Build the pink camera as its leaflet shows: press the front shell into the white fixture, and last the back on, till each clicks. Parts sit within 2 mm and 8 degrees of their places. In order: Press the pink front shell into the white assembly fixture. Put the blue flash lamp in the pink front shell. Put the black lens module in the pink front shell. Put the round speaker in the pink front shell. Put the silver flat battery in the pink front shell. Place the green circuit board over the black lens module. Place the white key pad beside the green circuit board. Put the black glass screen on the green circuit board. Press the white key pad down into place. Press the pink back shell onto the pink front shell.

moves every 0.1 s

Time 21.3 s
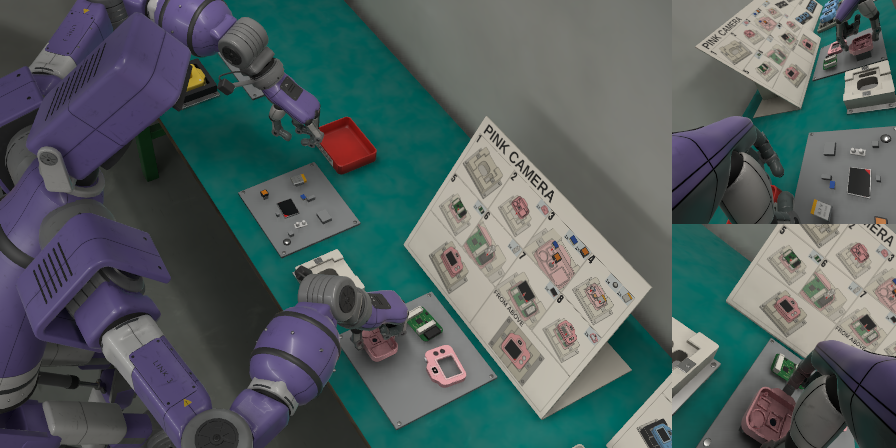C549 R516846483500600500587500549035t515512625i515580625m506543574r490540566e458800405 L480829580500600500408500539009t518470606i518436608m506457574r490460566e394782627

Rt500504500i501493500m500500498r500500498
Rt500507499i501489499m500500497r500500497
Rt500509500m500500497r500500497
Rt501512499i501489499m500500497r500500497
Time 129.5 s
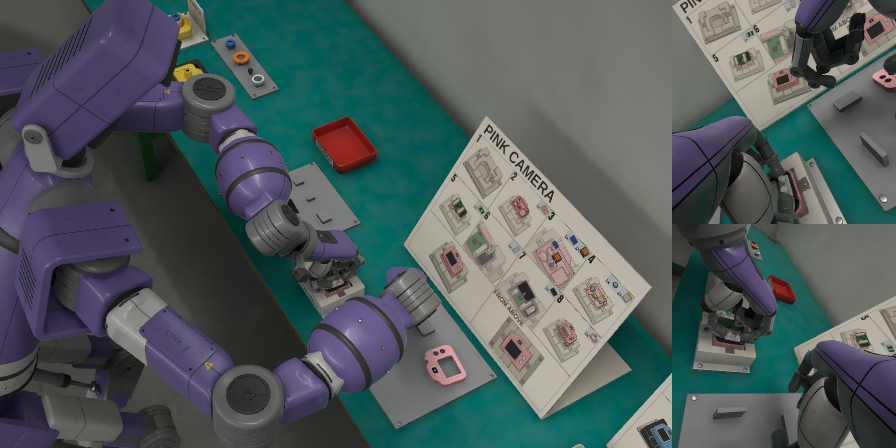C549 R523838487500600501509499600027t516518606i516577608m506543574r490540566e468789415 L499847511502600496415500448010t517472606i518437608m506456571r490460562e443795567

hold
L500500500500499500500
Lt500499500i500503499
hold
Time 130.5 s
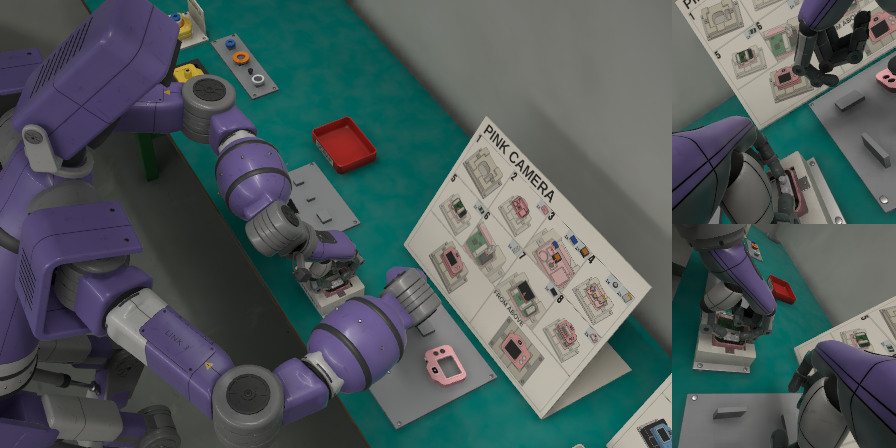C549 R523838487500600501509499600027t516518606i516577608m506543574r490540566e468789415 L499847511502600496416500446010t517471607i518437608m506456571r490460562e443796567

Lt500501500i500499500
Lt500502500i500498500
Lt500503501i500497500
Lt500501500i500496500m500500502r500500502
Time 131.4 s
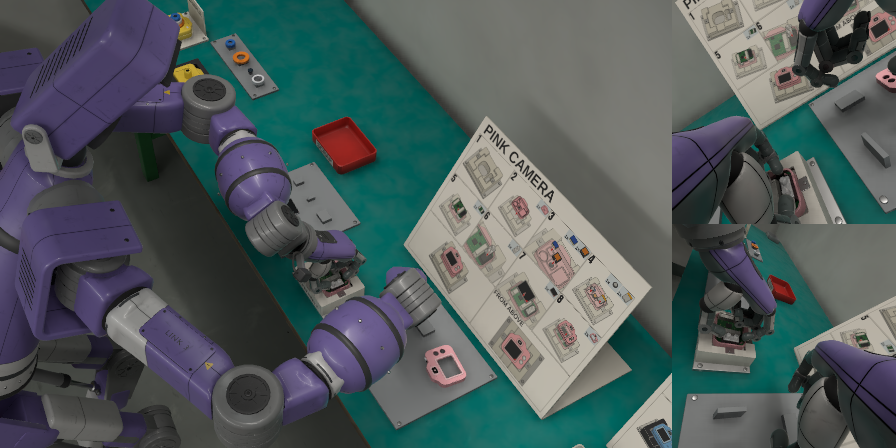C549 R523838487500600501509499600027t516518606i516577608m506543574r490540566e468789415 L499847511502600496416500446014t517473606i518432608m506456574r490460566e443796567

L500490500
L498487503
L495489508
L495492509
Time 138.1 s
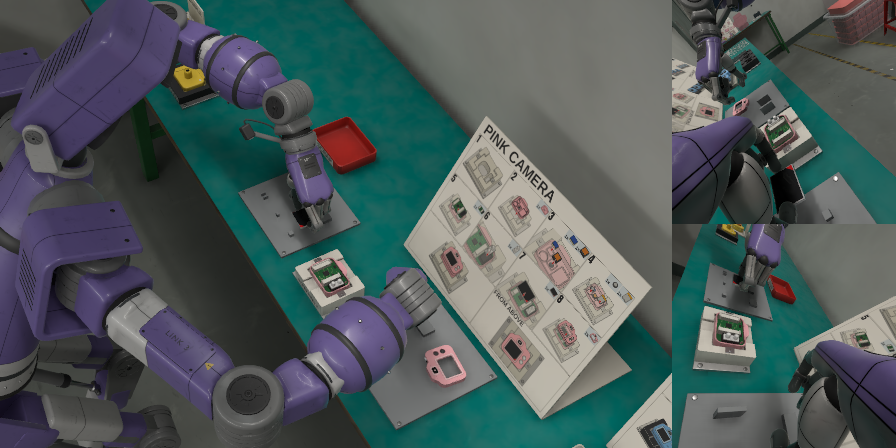C549 R523838487500600501509499600027t516518606i516577608m506543574r490540566e468789415 L486842541497600498454500589022t516480607i517428608m506456569r490459561e421789610

L521500449498498501500e532499465
L519503453498498501500
L517505459499498501500
L512510472
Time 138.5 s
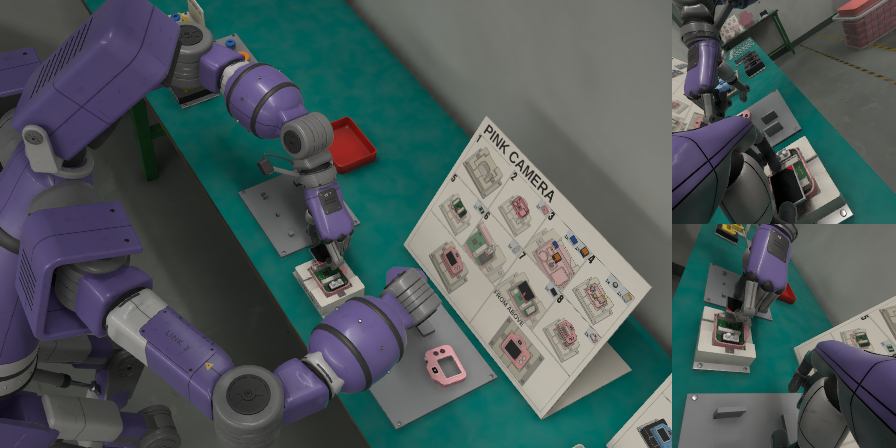C549 R523838487500600501509499600027t516518606i516577608m506543574r490540566e468789415 L493842523494600496452501588022t516480607i517428608m506456569r490459561e433790595

L506513486
L502509496499499499500
hold
L500500500
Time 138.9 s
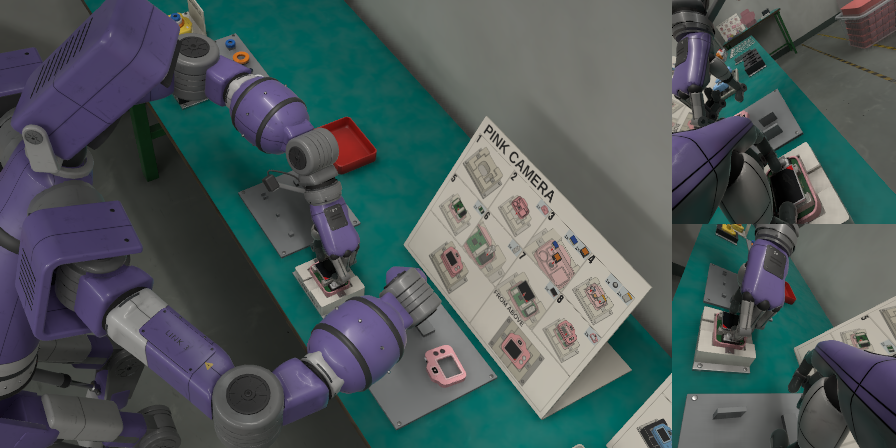C549 R523838487500600501509499600027t516518606i516577608m506543574r490540566e468789415 L495846517494600495450501587022t516480607i517429608m506456569r490459561e435792591

hold
hold
L499500500502499500500
hold
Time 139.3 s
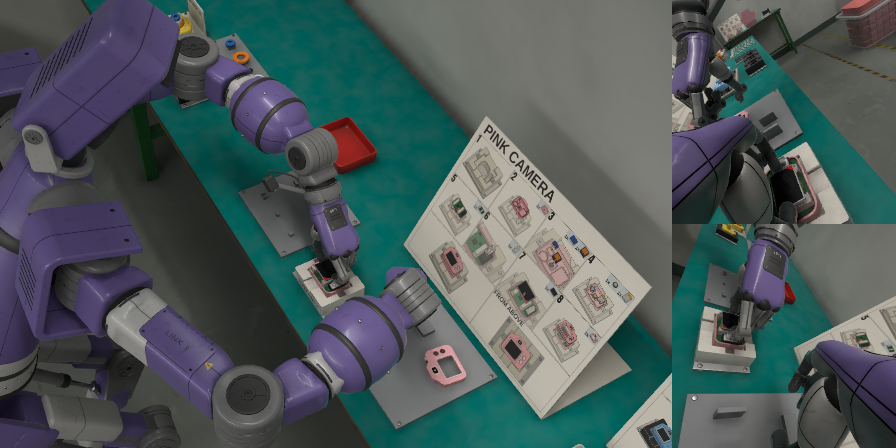C549 R523838487500600501509499600027t516518606i516577608m506543574r490540566e468789415 L495846517494600496450501587022t516480607i517429608m506456569r490459561e435792591

L499499500502499500500
hold
hold
hold
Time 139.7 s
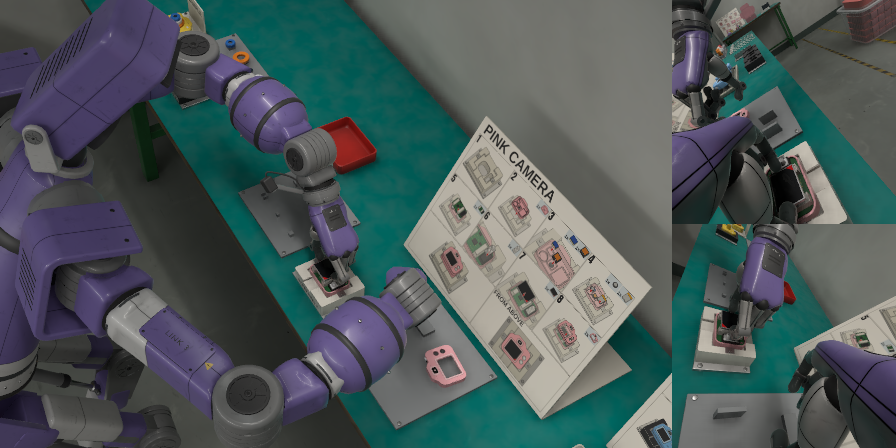C549 R523838487500600501509499600027t516518606i516577608m506543574r490540566e468789415 L495846517495600498449499586022t516480607i517429608m506456569r490459561e435791591

L500502500
L500504500
hold
hold
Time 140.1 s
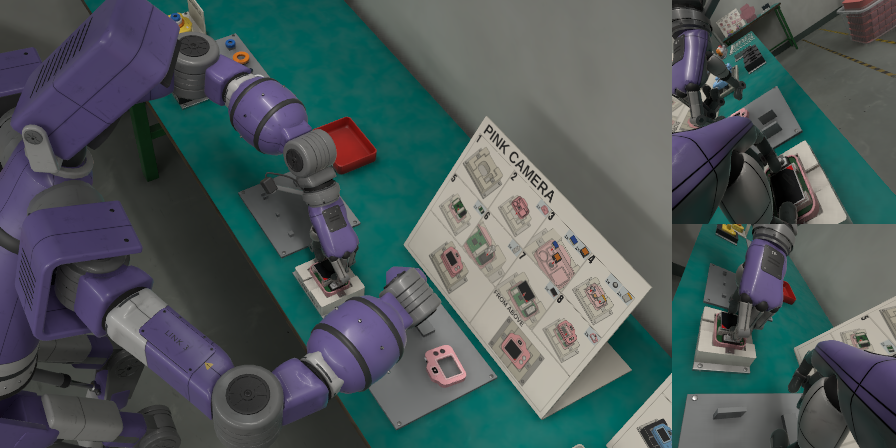C549 R523838487500600501509499600027t516518606i516577608m506543574r490540566e468789415 L495846517495600498449499586022t516480607i517429608m506456569r490459561e435791591

L500501500
L500500500
L500499500
L500499499500499500500
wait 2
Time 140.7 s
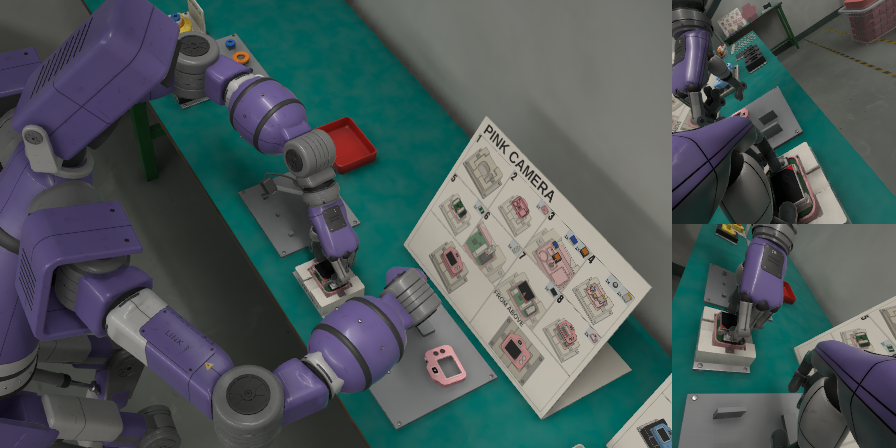C549 R523838487500600501509499600027t516518606i516577608m506543574r490540566e468789415 L495846517495600497448499586022t516480607i517429608m506456569r490459561e435791591

hold
hold
hold
hold
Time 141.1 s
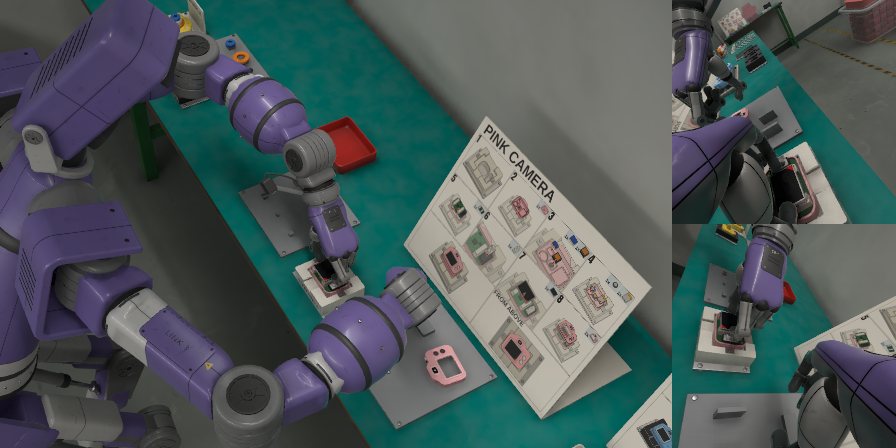C549 R523838487500600501509499600027t516518606i516577608m506543574r490540566e468789415 L495846517495600498448499586022t516480607i517429608m506456569r490459561e435791591

hold
L500502501
L500503501
hold
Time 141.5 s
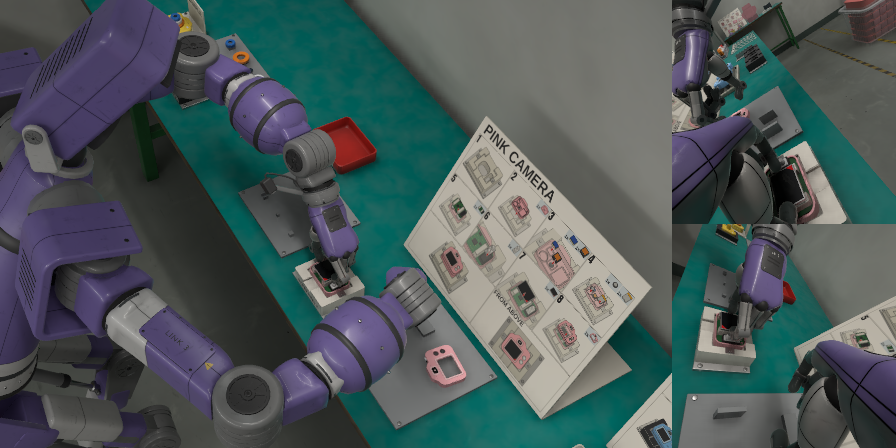C549 R523838487500600501509499600027t516518606i516577608m506543574r490540566e468789415 L495846517495600497449500586022t516480607i517429608m506456569r490459561e435791591

hold
hold
hold
L500501500
L500500500
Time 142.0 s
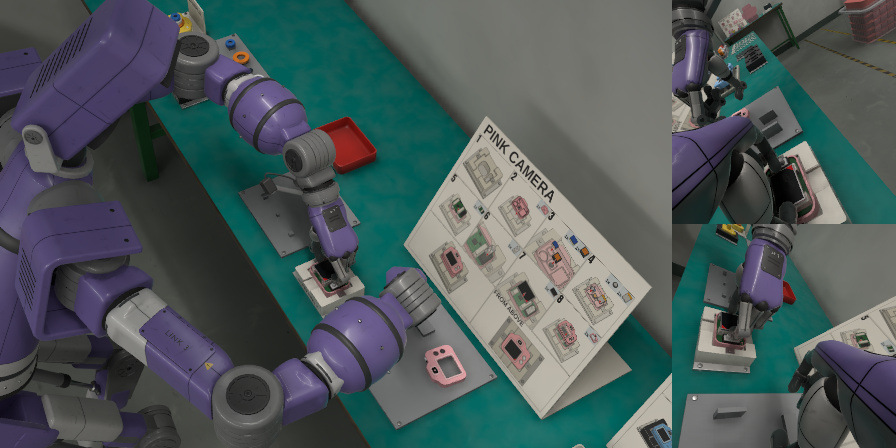C549 R523838487500600501509499600027t516518606i516577608m506543574r490540566e468789415 L495846517495600497448500586022t516480607i517429608m506456569r490459561e435792591

L500499500
hold
hold
hold
L501501500
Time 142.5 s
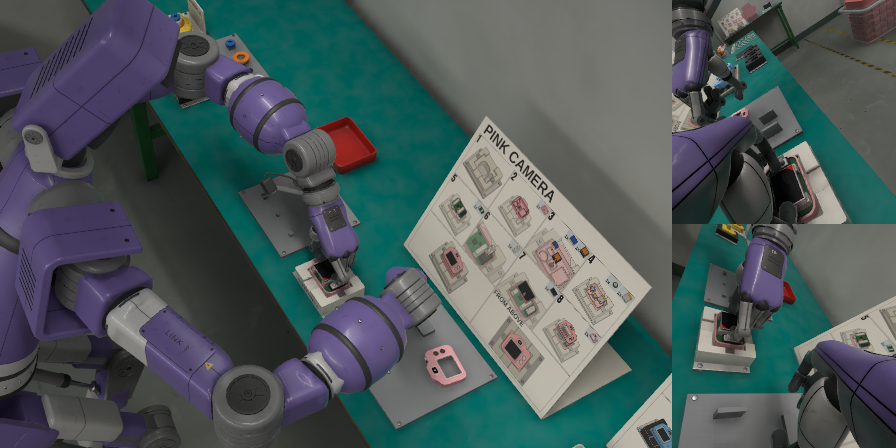C549 R523838487500600501509499600027t516518606i516577608m506543574r490540566e468789415 L495846517495600498449499586022t516480607i517429608m506456569r490459561e435791591

L500503500
hold
L500502500
hold
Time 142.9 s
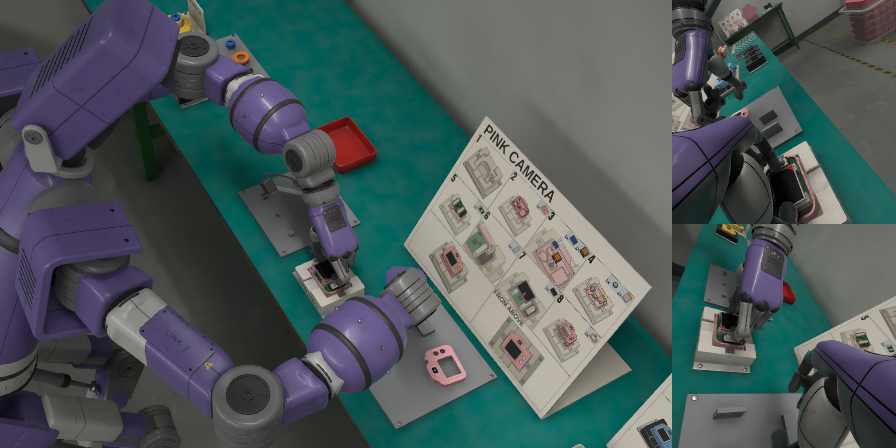C549 R523838487500600501509499600027t516518606i516577608m506543574r490540566e468789415 L495846517495600497448500586022t516480607i517429608m506456569r490459561e435792591

L500502500501500501500
hold
hold
hold
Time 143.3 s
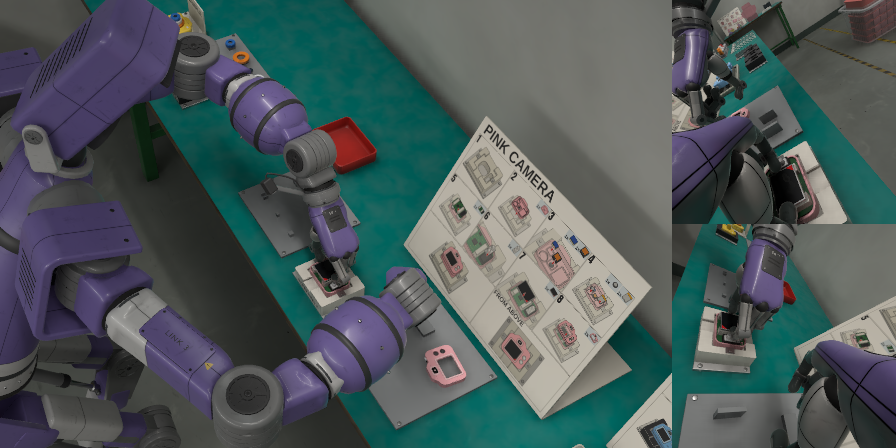C549 R523838487500600501509499600027t516518606i516577608m506543574r490540566e468789415 L495846517494600498448499586022t516480607i517429608m506456569r490459561e435791591

Lt499499499i500502499
Lt500499500i500501500
Lt500501500i500499500
Lt500502500i500498500
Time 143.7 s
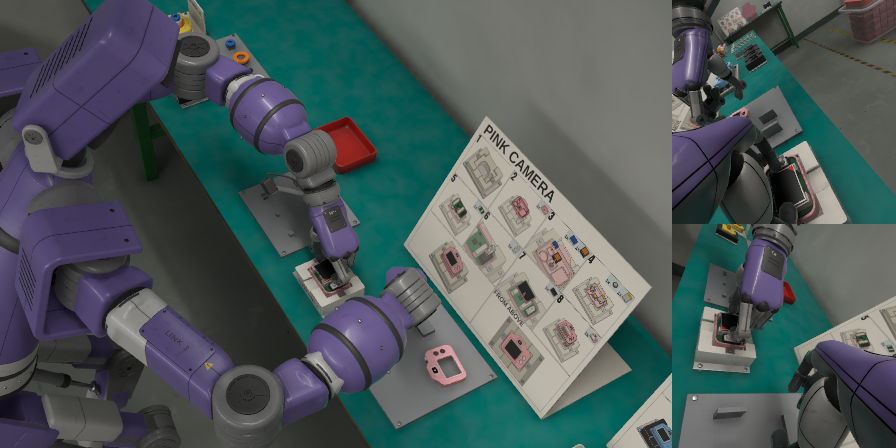C549 R523838487500600501509499600027t516518606i516577608m506543574r490540566e468789415 L495846517494600498448499586023t516480607i517429607m506456569r490459561e435791591

Lt499503500i500497500
Lt500502500
Li499497501
Li499496501
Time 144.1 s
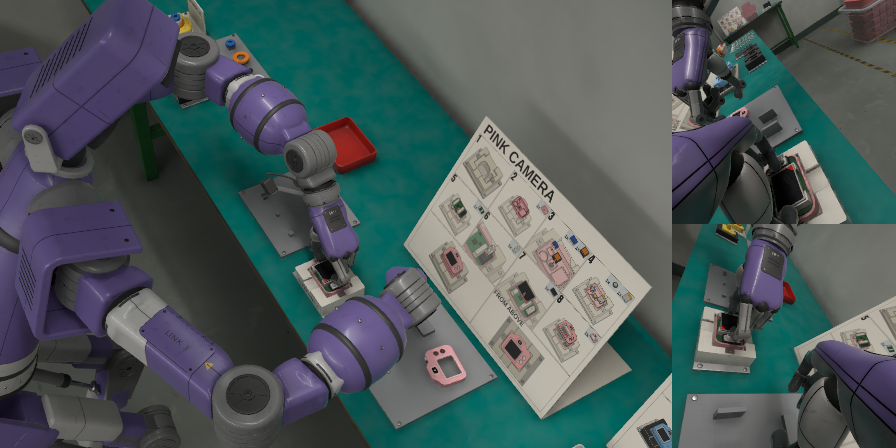C549 R523838487500600501509499600027t516518606i516577608m506543574r490540566e468789415 L495847517494600498448499586026t516483607i517428607m506456569r490459561e435791591

hold
Li499496502
L500499500i499496502
L500493500
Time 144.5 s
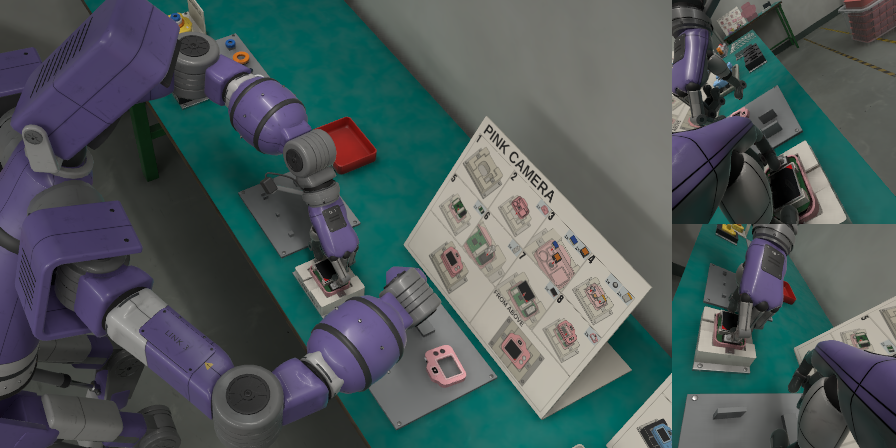C549 R523838487500600501509499600027t516518606i516577608m506543574r490540566e468789415 L495846517494600498448499586027t516483607i516425608m506456569r490459561e435791591

L503488501e501491500
L507488504m500500501r500500501e502491498
L509491505i500501499m500500503r500501503
L506496503t500499500m500500504r500501504
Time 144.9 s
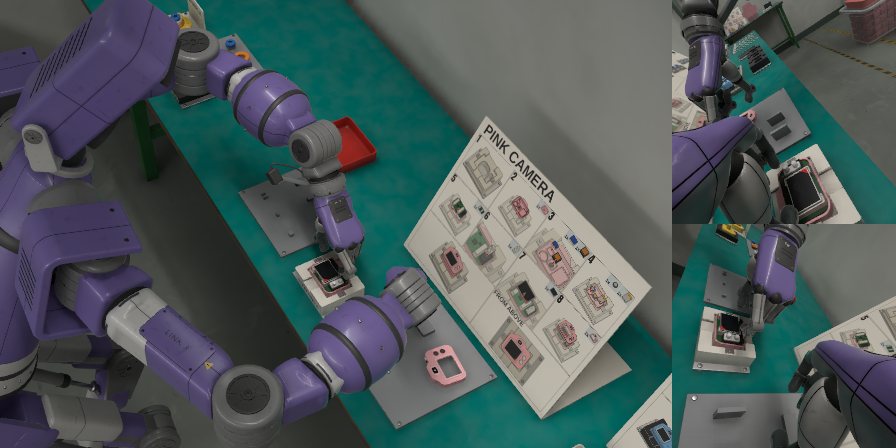C549 R523838487500600501509499600027t516518606i516577608m506543574r490540566e468789415 L498842518494600498448499586028t516483607i516423608m506457570r490459563e435788591

L502499501m500500504
Li500501500r500500502
Li500501500
L500500500500497499500t501496499i501504500m500500501r500500501
L500500499501491498500t501490499i501505500
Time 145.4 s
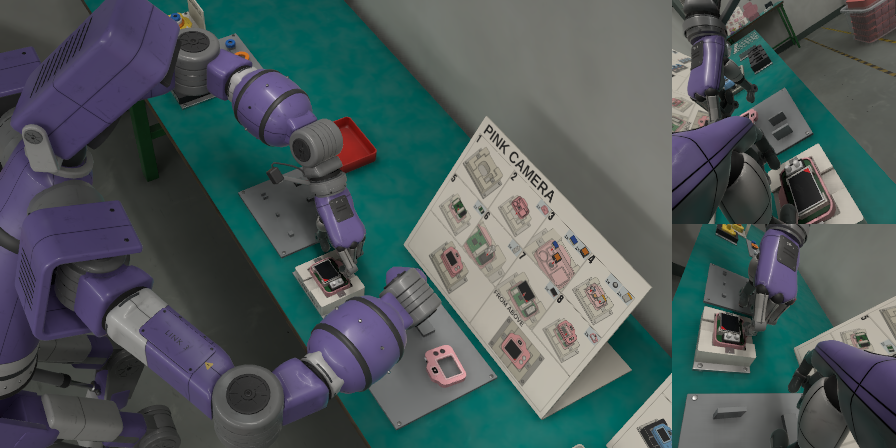C549 R523838487500600501509499600027t516518606i516577608m506543574r490540566e468789415 L498842518494600498448499585026t516482607i516425608m506457574r490459565e435788591

L500500498501486498500i501505500
L500500497502484498500t500496500i500505500
L500501497502484498500t500502500i500505500
L500500496502484497500t500501500i500504500e501486499
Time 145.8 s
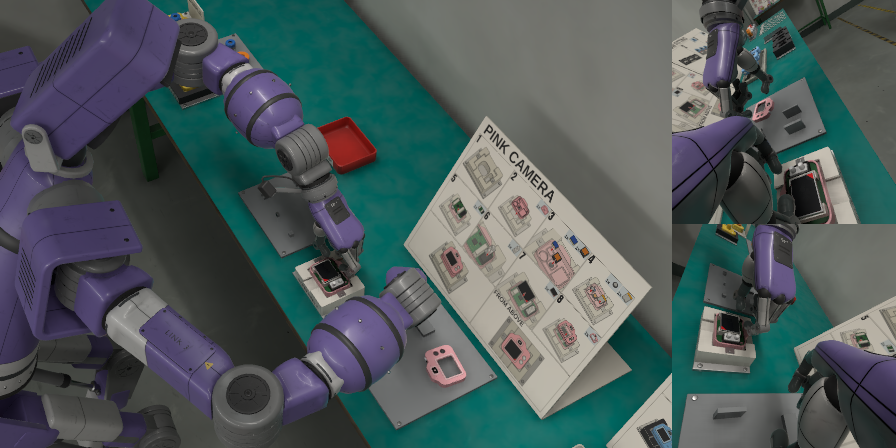C549 R523838487500600501509499600027t516518606i516577608m506543574r490540566e468789415 L498842517498600500430499571015t517474606i517432608m506457574r490460566e435784592

L500500497502484497500t500499500e502487497
L500500497503483498500
L500501496503483499500t500499499i500503499m500500499r500500499
L500500496503483498500t501500500i500501500m499500500r500500501
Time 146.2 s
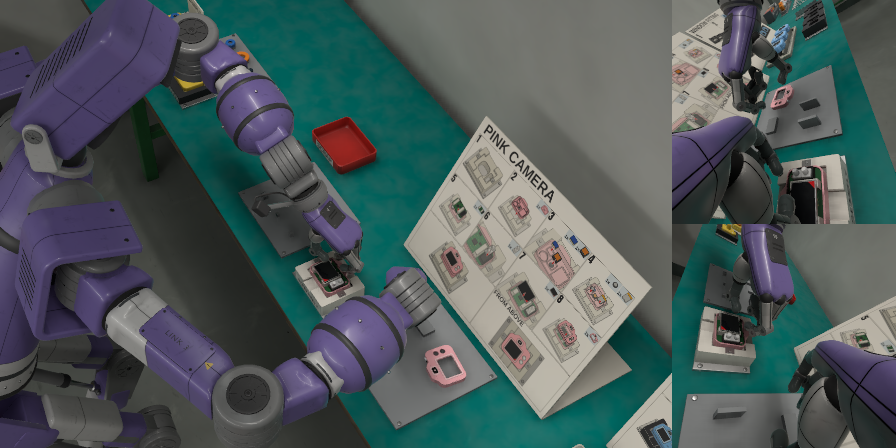C549 R523838487500600501509499600027t516518606i516577608m506543574r490540566e468789415 L498842516501600503416499555013t517473606i517434608m506457574r490460566e436780589

L500500497503484498500t500499500i500502500m499500500r500501500
L500500497502484498500i500499500m500500501r500500501
L501500497503483499500e506495486
L501501496503483499500i500499500
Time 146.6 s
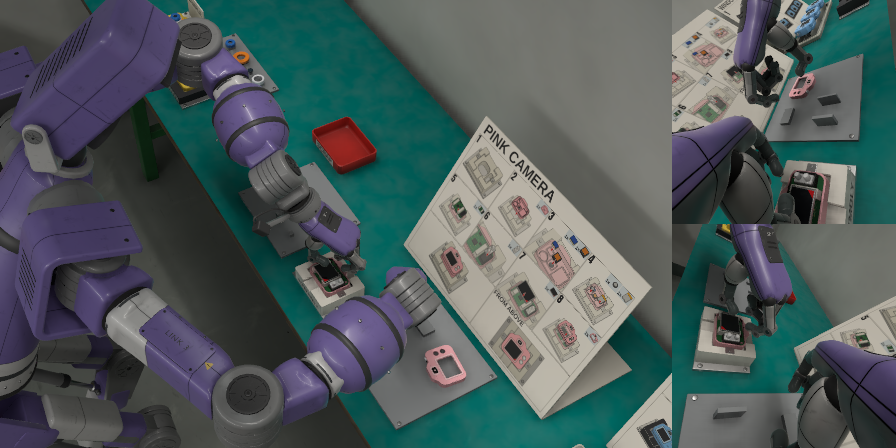C549 R523838487500600501509499600027t516518606i516577608m506543574r490540566e468789415 L498842515502600506406500534011t517472606i518435608m506457574r490460566e439779585

L501500496503484499500
L500501497503484499500e507508483
L501500497504484499500e507513481
L500501496504484500500e506516481
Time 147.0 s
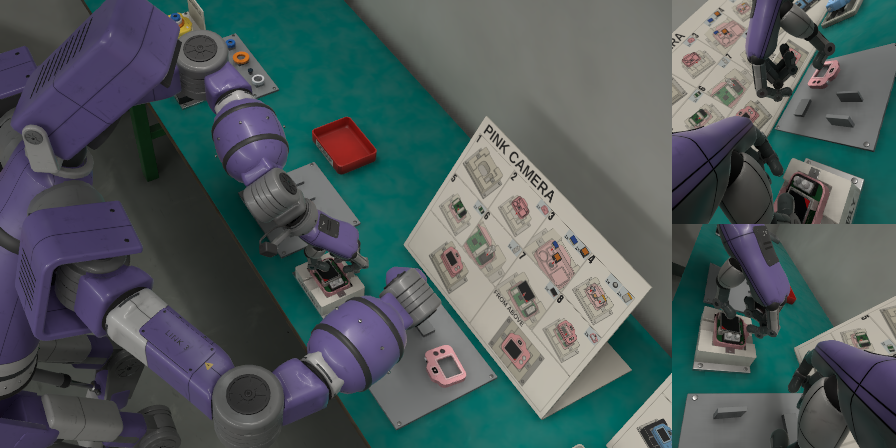C549 R523838487500600501509499600027t516518606i516577608m506543574r490540566e468789415 L499842514501599512400500507011t517472606i518434608m506457574r490460566e441781578

L501500496504483500500e506516478
L501501497503484500500e505517479
L501500497503484500500e504515479
L501500497504484501500
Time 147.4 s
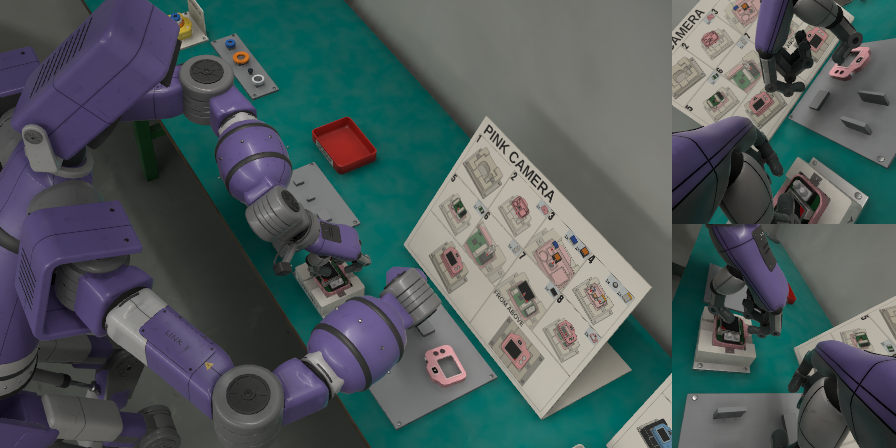C549 R523838487500600501509499600027t516518606i516577608m506543574r490540566e468789415 L499842513497599516402500483011t517472606i518434608m506457574r490460566e443788569

L501501496504484501500
L501501496503483501500
L501501497503483501500
L501500497503484501500
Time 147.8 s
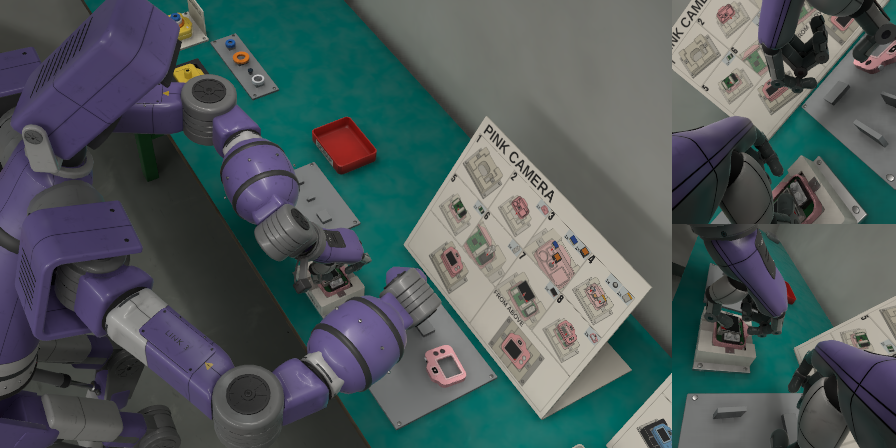C549 R523838487500600501509499600027t516518606i516577608m506543574r490540566e468789415 L499842511491598519409499459011t517472606i518434608m506457574r490460566e445789558

L500500497503487501500
L500500499502493500500
L500500500
hold
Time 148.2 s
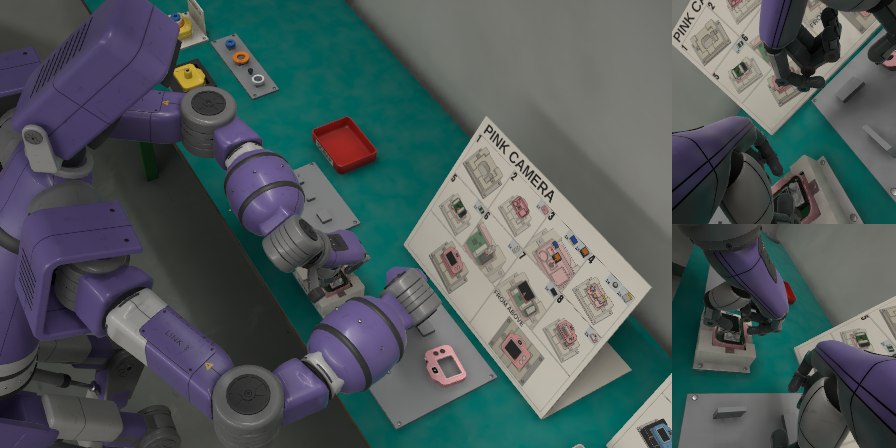C549 R523838487500600501509499600027t516518606i516577608m506543574r490540566e468789415 L499842511488597521414500448011t517472606i518434608m506457574r490460566e445789553

L500500500500500500500
L500502500
L500505500
L500508500
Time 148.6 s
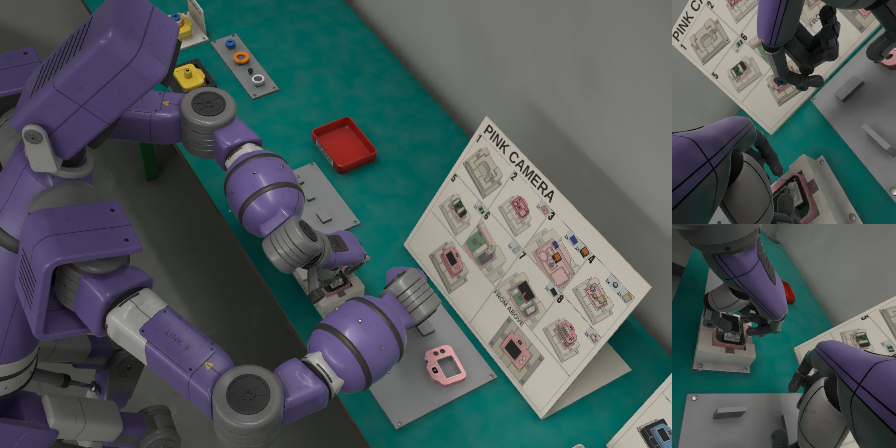C549 R523838487500600501509499600027t516518606i516577608m506543574r490540566e468789415 L499843511488597521414500448011t517472606i518434608m506457574r490460566e445790553

L500509500
L501507500
hold
hold
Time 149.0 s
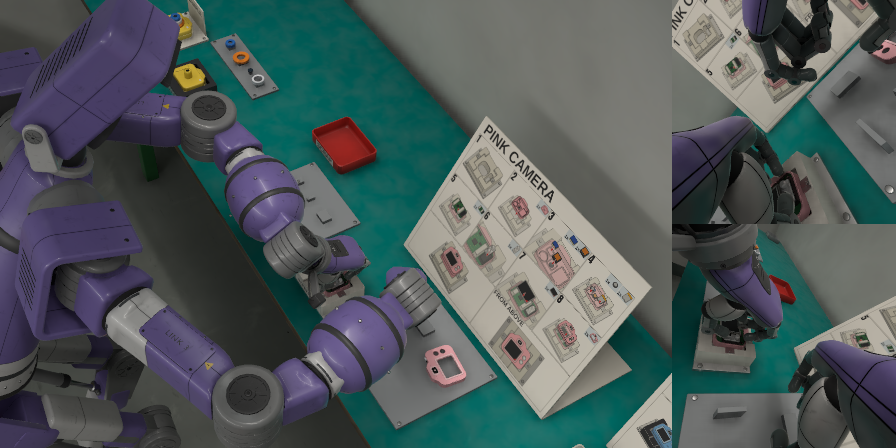C549 R523838487500600501509499600027t516518606i516577608m506543574r490540566e468789415 L499846511488597521414500448011t517472606i518434608m506457574r490460566e444792552

Lt500499500i500502500
Lt500495500i500505500
hold
Li501505500
L500500500t501502500i501505500
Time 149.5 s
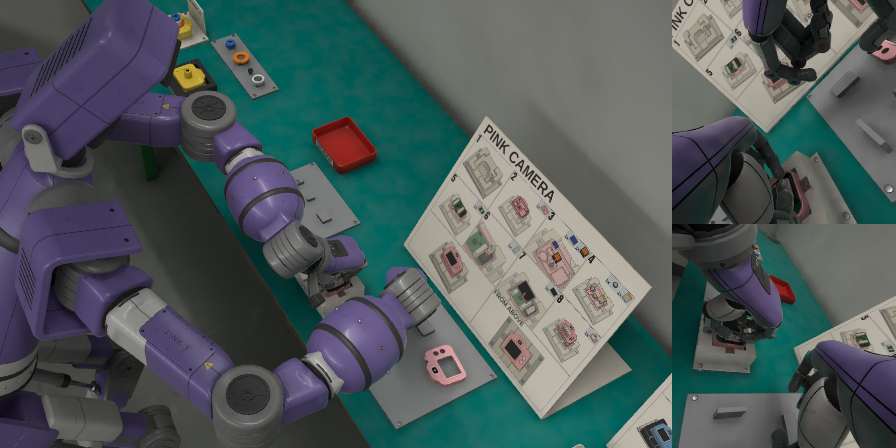C549 R523838487500600501509499600027t516518606i516577608m506543574r490540566e468789415 L499846511488597521414500448006t517469607i518439608m506457574r490460566e444792552

Li500501500
Lt501500499i500501499m500500498r500500498
Lt500497499i500501499m500500497
Lr500500497
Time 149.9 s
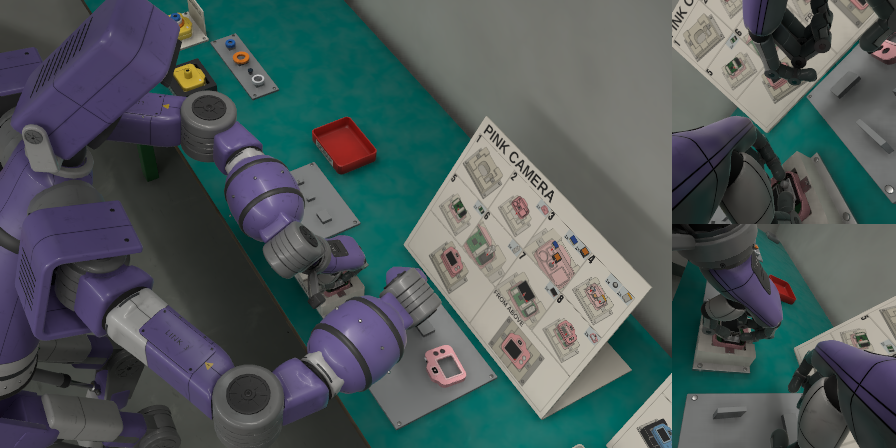C549 R523838487500600501509499600027t516518606i516577608m506543574r490540566e468789415 L499846511488597521414500448007t518470606i518440608m506457573r490460565e445792552

L500500501495500497500m500500498
L500499501490501494500e499501523
L499499502486501492500t500499500i500502500m500500499
L498498501486501492500r500500499
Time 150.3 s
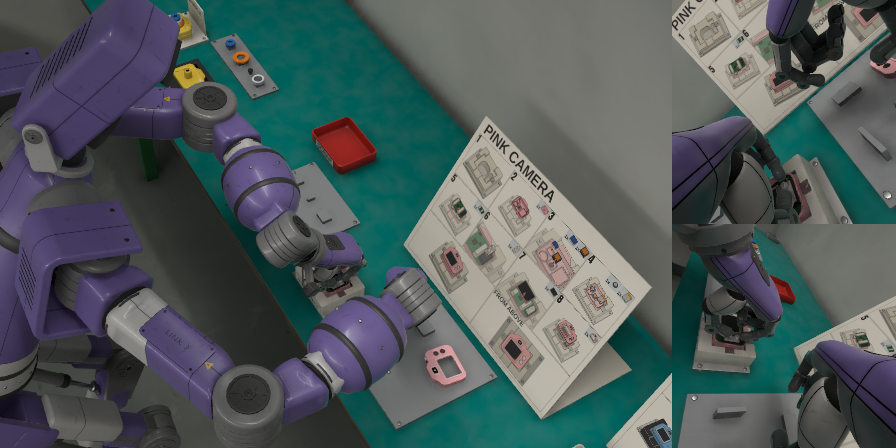C549 R523838487500600501509499600027t516518606i516577608m506543574r490540566e468789415 L499845510495600509414500449004t518468606i518442607m506457571r490460563e444792560

L499499501490501495500t500499500
Lt500497500i500503500m500500504r500500503
Lt500495500i501505500
hold
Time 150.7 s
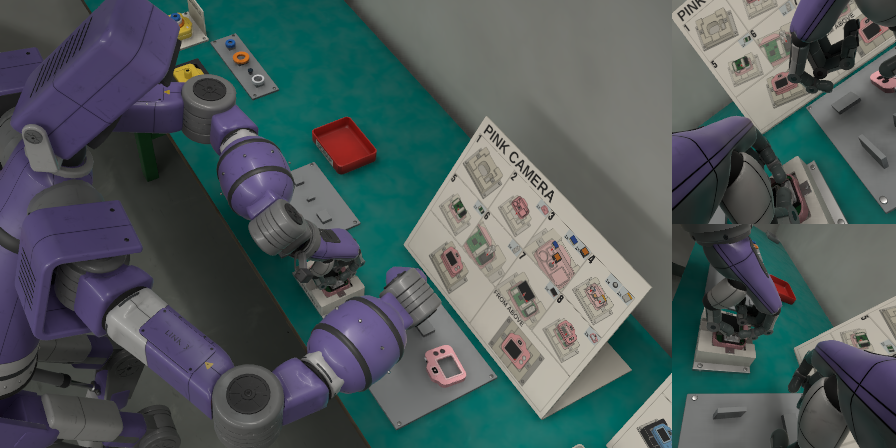C549 R523838487500600501509499600027t516518606i516577608m506543574r490540566e468789415 L499845510500600500414500450000t518465606i519445608m506457573r490460565e443794565

Lt500496500i501504500
L500499500t500504500i499492500
L499493500t500508500i498488500
L498489502
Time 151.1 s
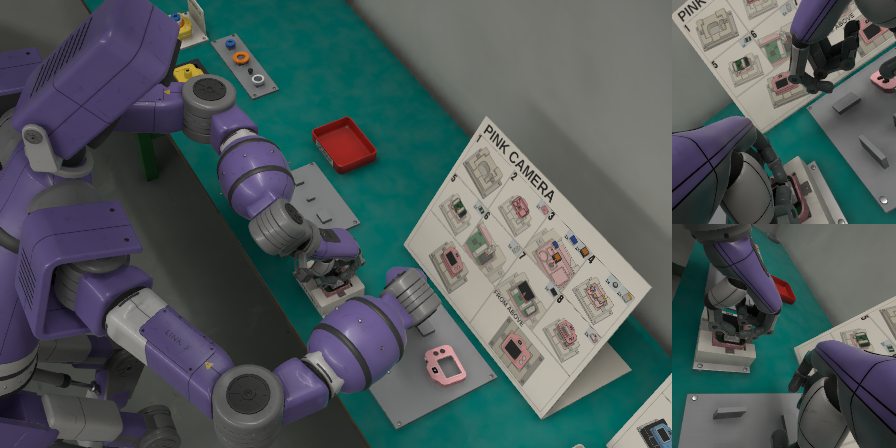C549 R523838487500600501509499600027t516518606i516577608m506543574r490540566e468789415 L499845510500600500414500450000t518464606i519444608m506457574r490460566e443793565

L496489507
L495492509
L497495506
hold
